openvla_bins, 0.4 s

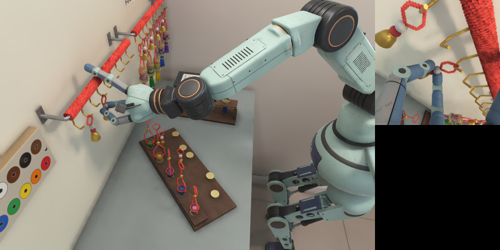R -212 -50 699, -91 3 41, 10 -95 29, 77, tips 0 -13 147, 97 55 127, -12 7 147. Base. Camera 1564, 0 -72 -69

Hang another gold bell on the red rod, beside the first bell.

128 128 128 128 128 128 145 128 124 128 128 128 128 123 131 129 128 128 128
